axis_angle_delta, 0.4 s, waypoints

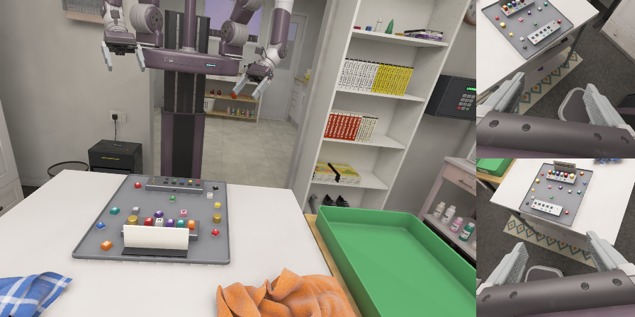R 309 -253 336, 64 23 -73, 29 -95 -4, 94. L 363 166 288, 30 -61 -73, -90 -43 -1, 94. Base. Camera 1289 -180 433, -86 33 -39, 30 94 13

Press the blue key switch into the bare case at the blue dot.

right position: 0.4 0.0 -0.1; rotation: 0.12 0.99 -0.03 0.2
left position: 0.4 0.0 -0.2; rotation: 0.01 1.00 -0.07 0.2
base: 7.0 -0.2 -3.3
